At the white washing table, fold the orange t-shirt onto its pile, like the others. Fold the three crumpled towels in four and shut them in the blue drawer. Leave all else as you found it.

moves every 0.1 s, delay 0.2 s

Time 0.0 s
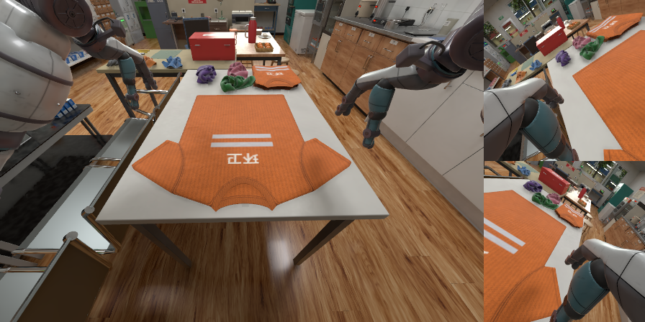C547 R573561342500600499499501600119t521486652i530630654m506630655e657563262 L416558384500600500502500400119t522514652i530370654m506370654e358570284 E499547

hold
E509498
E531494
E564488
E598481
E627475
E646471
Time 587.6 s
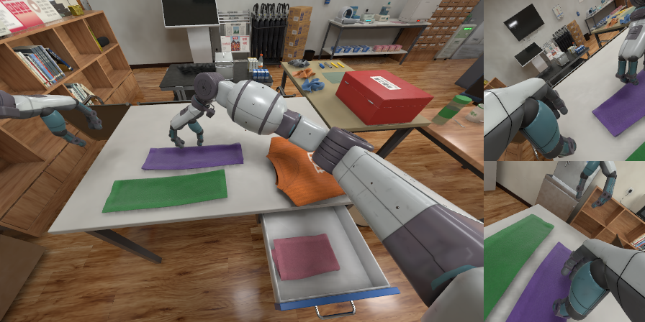C549 R445614376500600500400500491053t521521653i530595654m506595655e567581331 L371583355502599514489514402053t521479654i530405655m506405654e328541215 E494549

R500503500t500498500i500502500m500502500
R500506500
R500510499
R500512499
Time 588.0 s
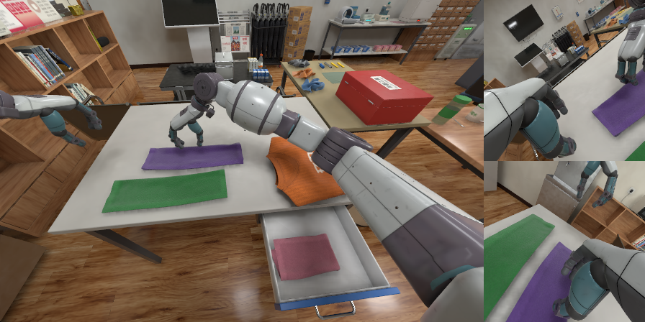C549 R444615375500600500400500491055t521521653i530596654m506595655e567581330 L371583355502599514489514402053t521479654i530405655m506405654e328541215 E494549

R500516499
R500517500
R500518499
R500518499
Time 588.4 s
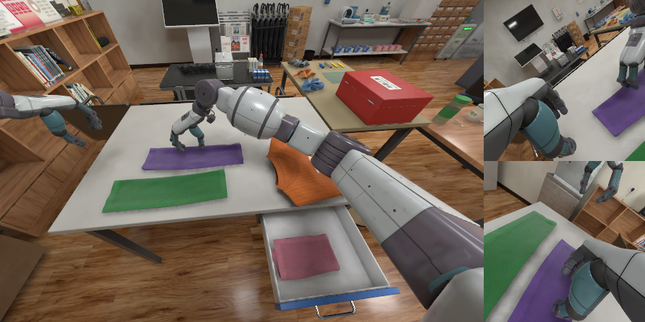C549 R444620375500600499400500491057t521520653i530597654m505596655e567583329 L371583355502599514489514402053t521479654i530405655m506405654e328541215 E494549

R500518499
R500515499
R500511499
R500507500
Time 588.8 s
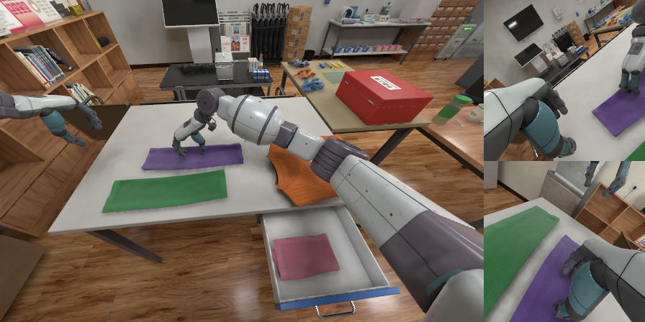C549 R444627375500600500400500491057t521520653i530597654m505596655e567587328 L371583355502599514489514402053t521479654i530405655m506405654e328541215 E494549

R500504500
R500501500e502498501
Re502497501
hold
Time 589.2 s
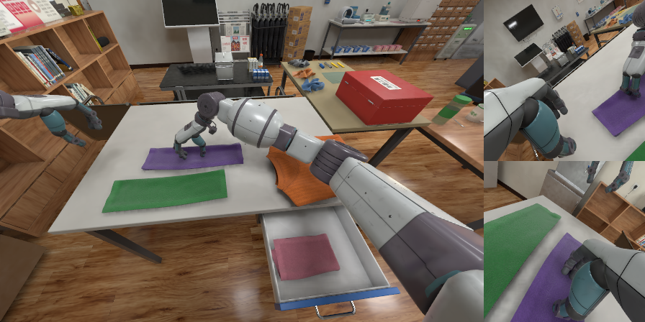C549 R444630374500600500400500491057t521520653i530597654m505596655e567589327 L371583355502599514489514402053t521479654i530405655m506405654e328541215 E494549

R500501500500499500500
R500501500
hold
hold
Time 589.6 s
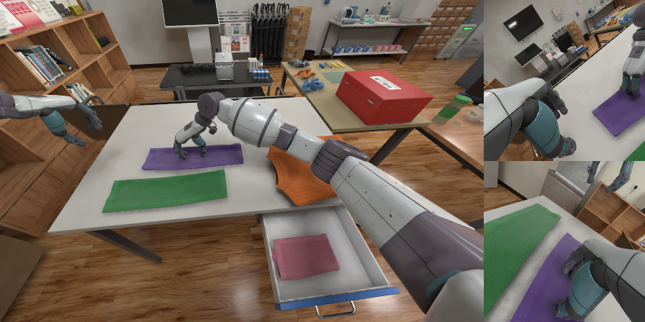C549 R444630375500600500400500490057t521520653i530597654m506596655e567588327 L371583355502599514489514402053t521479654i530405655m506405654e328541215 E494549

hold
R500502500
R500504500
R500505500
R500505500
hold
R500504500
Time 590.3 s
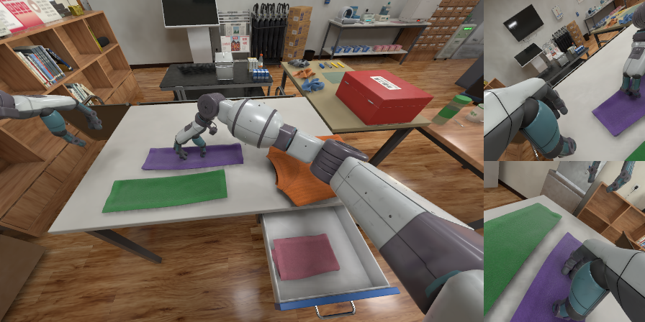C549 R444631375500600500401500490057t521520653i530596654m506596655e567588327 L371583355502599514489514402053t521479654i530405655m506405654e328541215 E494549

Rm501501500
R500504500500500500500
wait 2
Rt500500499
R500505500m500502500
Ri500501501
Rm499502501
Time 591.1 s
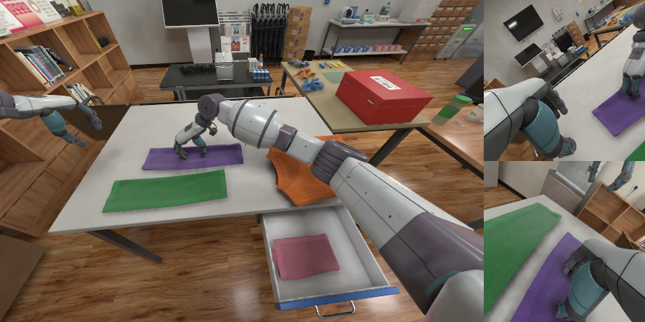C549 R444631375500600500400500490057t521519653i530596654m506596654e567589327 L371583355502599514489514402053t521479654i530405655m506405654e328541215 E494549

hold
R500504500t500500501
Rt500501501i500497500m500500501
Rt500505500i500494499m500496500
Rt500505500i500494499m500495500
Ri500494500m500495500
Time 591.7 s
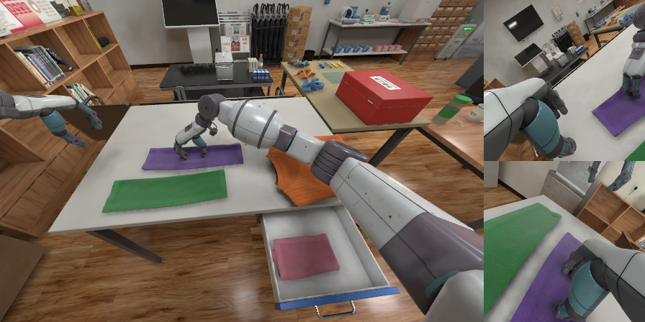C549 R444631375499600500401499490057t521519653i530595655m506596654e567589327 L371583355502599514489514402053t521479654i530405655m506405654e328541215 E494549

Rt500504500i500495500m500495500
Rt500504500i500495500m500495500
Rt500505500i500494500m500495500
Ri500494500m500495500
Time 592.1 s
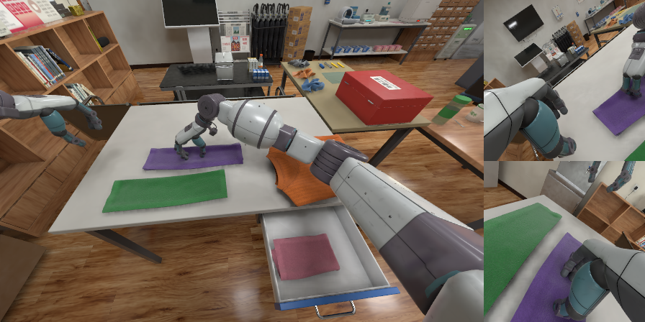C549 R444631375500600500401500490048t521522653i530590655m506591654e567589327 L371583355502599514489514402053t521479654i530405655m506405654e328541215 E494549

Rt500505500i500494500m500496500
Rt500505500i500494500m500496500
Rt500506500i500494500m500496501
Rt501506500i500493500m500496501
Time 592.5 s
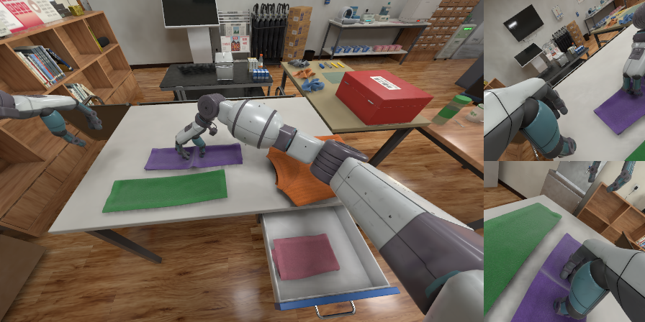C549 R444631375500600500401500490040t521525653i530584655m506585654e567589327 L371583355502599514489514402053t521479654i530405655m506405654e328541215 E494549

Rt501506499i500493499m500495500
Rt501506500i500493500m500494500
Rt500506500i500493500m500495500
R501504500t500505500i500494500m500495500
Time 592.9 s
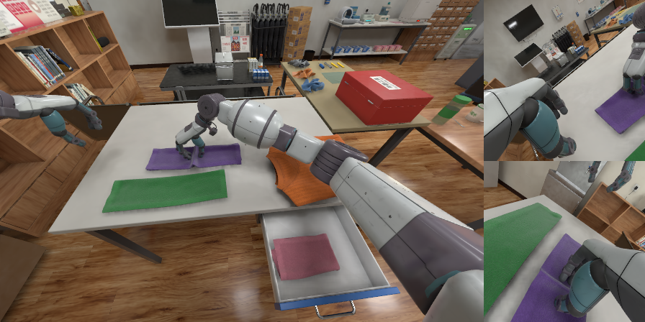C549 R444631375500600500401500490029t521529653i530577655m506580654e567589327 L371583355502599514489514402053t521479654i530405655m506405654e328541215 E494549

Rt500507500i500492499m500495500
Rt500507500i500492499m500495500
Rt500507499i500493499m500495500
Rt500503499i500493499m500495500
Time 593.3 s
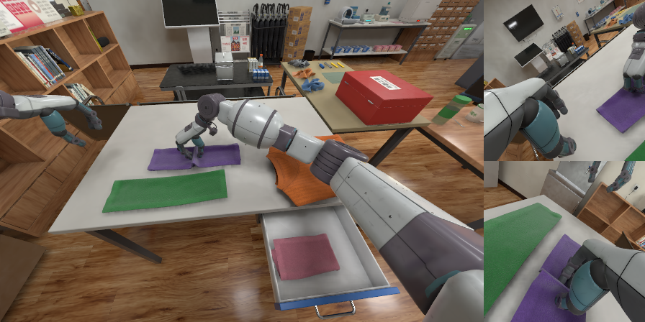C549 R444631375500600500401500490019t521533654i530570655m506574655e567589327 L371583355502599514489514402053t521479654i530405655m506405654e328541215 E494549

Ri500493499m500495500
Ri500498499m500494499
Rm500494500
Rm500494500
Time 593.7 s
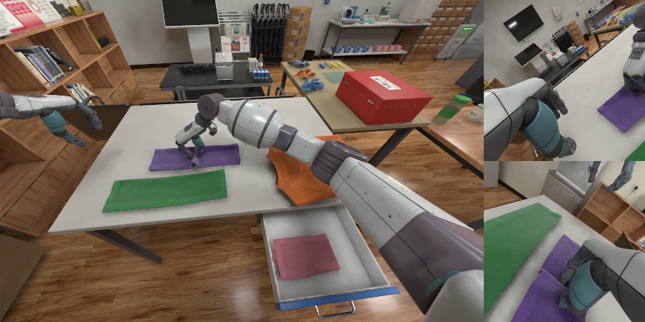C549 R444631375500600500401500490013t521534654i530566656m506569655e567589327 L371583355502599514489514402053t521479654i530405655m506405654e328541215 E494549

Rm500495500
Rt501509499i500495499m500498499
Rt502519496i499488496m501495497
Rt503529491i499482493m501492495
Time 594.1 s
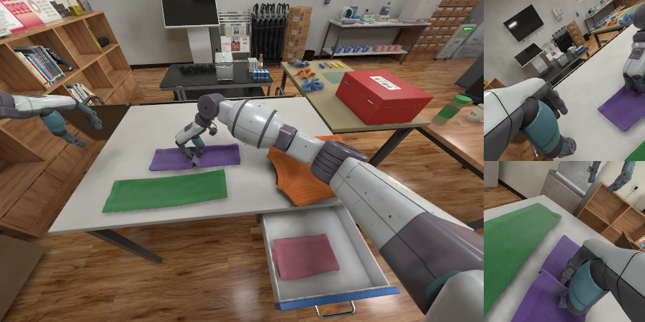C549 R444631375500600500401500490011t521534654i530566655m506564655e567589327 L371583355502599514489514402053t521479654i530405655m506405654e328541215 E494549

Rt503530490i499481492m501490495
hold
Ri499481492
Rt503529490
Ri500480492m501490495
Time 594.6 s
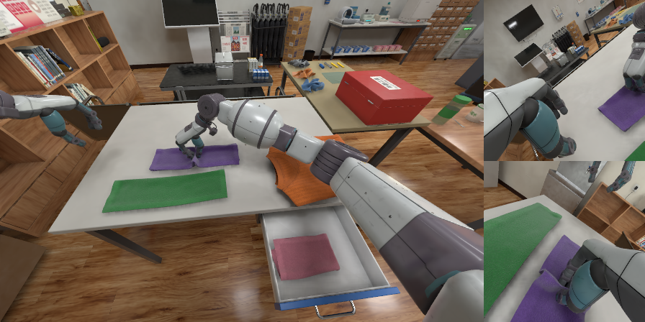C549 R444631375500600500401500490005t522538653i529564655m506564654e567589327 L371583355502599514489514402053t521479654i530405655m506405654e328541215 E494549

hold
hold
R501505500t503530490
hold
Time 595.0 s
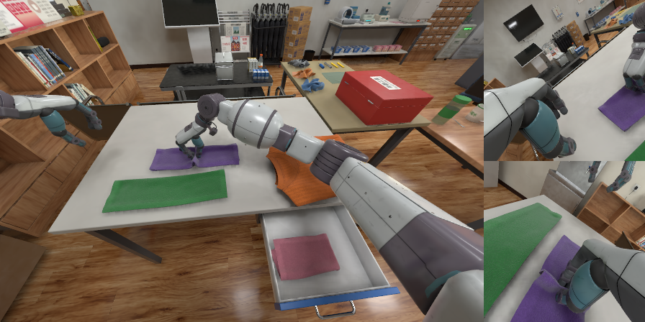C549 R444631375500600500401500490005t522538653i531563655m507563654e567589327 L371583355502599514489514402053t521479654i530405655m506405654e328541215 E494549

hold
Rm500490495
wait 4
R500504500
hold
R501505500i498481491
Rm500490495
hold
Rt504530490
hold
